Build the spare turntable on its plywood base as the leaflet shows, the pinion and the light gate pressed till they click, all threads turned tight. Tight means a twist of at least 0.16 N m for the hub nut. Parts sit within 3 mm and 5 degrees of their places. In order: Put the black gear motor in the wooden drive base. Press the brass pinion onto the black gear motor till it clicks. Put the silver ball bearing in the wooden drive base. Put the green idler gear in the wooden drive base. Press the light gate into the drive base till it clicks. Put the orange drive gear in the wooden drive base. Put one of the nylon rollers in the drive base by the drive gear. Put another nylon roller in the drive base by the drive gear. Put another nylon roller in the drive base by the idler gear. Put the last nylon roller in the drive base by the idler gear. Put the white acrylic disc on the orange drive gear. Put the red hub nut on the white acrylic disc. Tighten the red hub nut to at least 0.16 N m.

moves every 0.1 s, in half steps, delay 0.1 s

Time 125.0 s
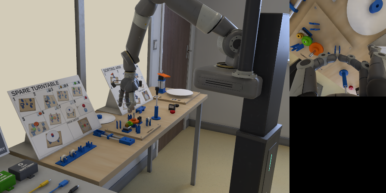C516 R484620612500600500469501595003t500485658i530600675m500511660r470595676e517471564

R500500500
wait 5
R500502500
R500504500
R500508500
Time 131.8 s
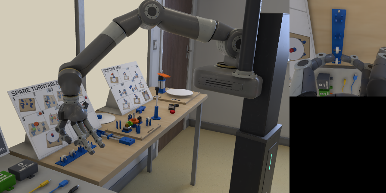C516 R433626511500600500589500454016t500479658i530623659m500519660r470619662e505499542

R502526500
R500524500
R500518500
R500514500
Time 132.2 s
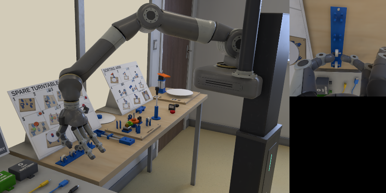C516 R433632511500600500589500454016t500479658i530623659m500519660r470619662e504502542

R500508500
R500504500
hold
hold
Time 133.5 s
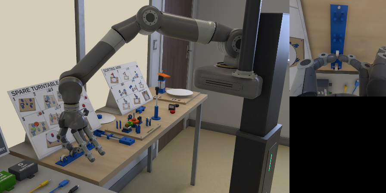C516 R433633511500600500589500454003t500484658i530622659m500511661r470619662e504503542

Ri500497502r500500499
Rt500504498i500497502m500496498r500498501
Rt500505498i500499501m500495497r500495504
Ri500499500m500494497r500492506
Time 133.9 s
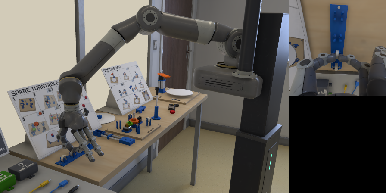C516 R433634511500600500589500454003t500484658i530614666m500510660r470618662e504503542

Rt500505497i500499501m500493496
Rt500506497i500497502m500492496r500492505
Ri500493505r500492505
R500496500i500495503r500492505
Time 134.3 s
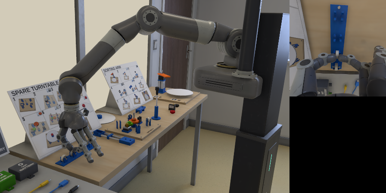C516 R433633511500600500589500454003t500484658i530613667m500510660r470610668e504503542

R500492500r500492505
R500484500r500493504
R500476500
R500470500
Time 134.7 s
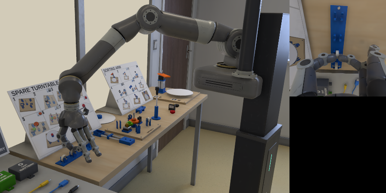C516 R433632511500600500589500454003t500485658i530603673m500510660r470601674e505502542

R502466502
R505460507500504500500
R513460511500508500500
R530462527500512500500
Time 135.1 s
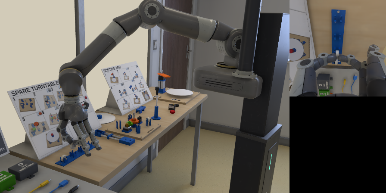C516 R433623512499600500588500452003t500485658i530602674m500510660r470599675e507493544

R548470546500516498500
R567480564500520498500
R580490575500522500500
R585494580500524500500e533434531
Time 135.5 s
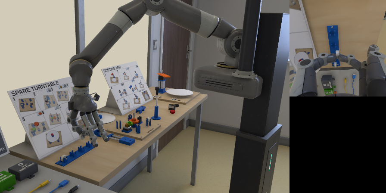C516 R445618523499600500581500441003t500485658i530602674m500510660r470599675e513478551

R587496582500526498500
R587496582502526498500
R587494582500526498500
R587494582500528498500
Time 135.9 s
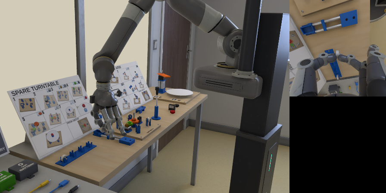C516 R464617542499600500567501426003t500485658i530602674m500510660r470599675e520465559

R587494582500528498500
R585496580500526498500
R583496580500524498500
R576498571500524498500
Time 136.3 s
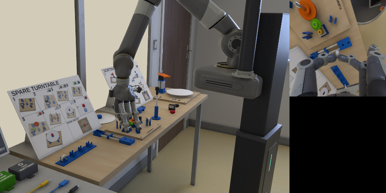C516 R483616560499600500550500414003t500485658i530602674m500510660r470599675e528457567

R563502560502522498500
R546512544502520498500
R531518531500518500500
R519518518500512500500
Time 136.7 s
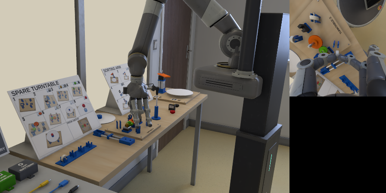C516 R495617571499600501537501407003t500485658i530602674m500510660r470599675e530455571

R509514507500506498500
R502508500
hold
hold
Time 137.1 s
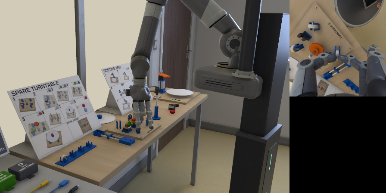C516 R497620573500600500531500405003t500485658i530602674m500510660r470599675e529457573

R500500500
hold
hold
hold
R500502500500502500500
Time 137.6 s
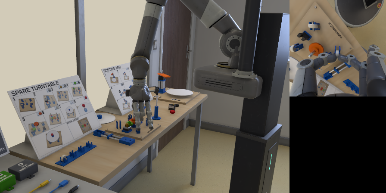C516 R497620573500600501531500405003t500485658i530602674m500510660r470599675e529457572

R500504500
R500508500
R500510500
R500510500
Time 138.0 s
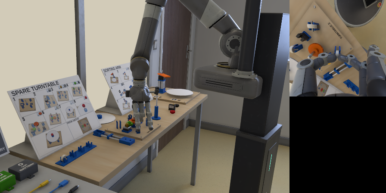C516 R497621573500600501531500405003t500485658i530602674m500510660r470599675e528458572

R500510500
R500512500
R500512500500500502500
R500510500
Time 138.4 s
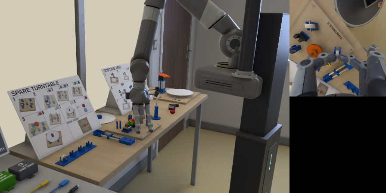C516 R497624573500600500531500405003t500485658i530602674m500510660r470599675e526460572

R502510500
R500512500
R500512500
R500510502
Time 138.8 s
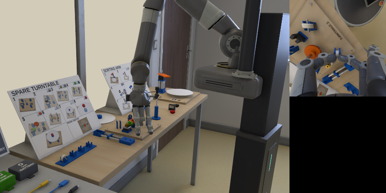C516 R497626573500600500531501405003t500485658i530602674m500510660r470599675e525462572

hold
hold
R500502500t500504498i500504498m500494497r500499500
R500500500t500501499i500501499m500498499
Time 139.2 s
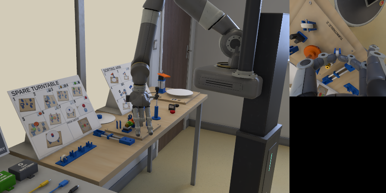C516 R497627573499600500531501405003t500485658i530602674m500511660r470598675e524463572

Rt500499500i500499500m500501500r500501500
Rt500497500i500499501m500503500r500501500
Rt500496500m500504500
Rt500496500i500504498m500506500r500504498
R500494500t500498500i500512492r500514492
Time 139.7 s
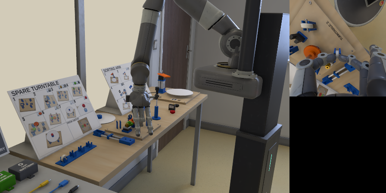C516 R497627573499600500531501405007t500483658i530603673m500513660r470599675e524463572

R500488500i500514490r500515491
R500482500i500509493r500512492
R500474500t500499500i500506496m500502500r500507495e515480491
R495466493500496498500i500505496r500506495e519476488
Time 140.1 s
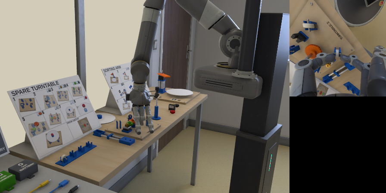C516 R497624573499600500531501405014t500480658i530614666m500517660r470614666e526459572

R485464483500492498500t500499500r500505496
R467474467500488500500i500508493r500505496
R448482449500486500500r500505496
R434494432500484500500r500505496
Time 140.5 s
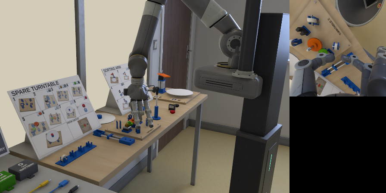C516 R493618569499600500536501407016t500480658i530620661m500519660r470618663e529456569

R425500423500480500500r500505496
R421504419500478500500i500501499
R419504416500478500500
R417502416500478500500e470538457
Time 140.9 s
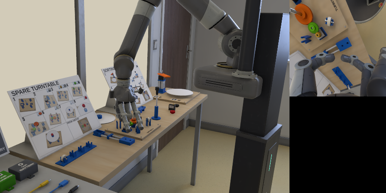C516 R475617551500600500551500414016t500480658i530624657m500519660r470624658e522463559

R417502416500476502500e470540457
R419504418500474502500e469544463
R421504421500476500500e469550465
R419502418498476502500e471554465
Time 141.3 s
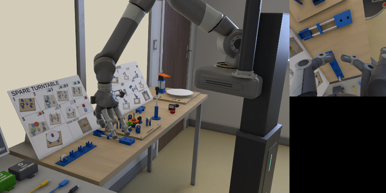C516 R459618534500600501565500424016t500480658i530624657m500519660r470625657e517470552

R417502414498476502500
R419502416500476502500
R421504421500478502500
R430508430500480502500
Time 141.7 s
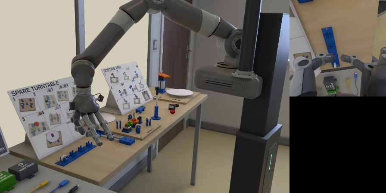C516 R439619513501600500579500439016t500480658i530624657m500519660r470625657e509489542

R441512441500482502500
R456520456500482502500
R470526471500484502500
R483526484498490502500
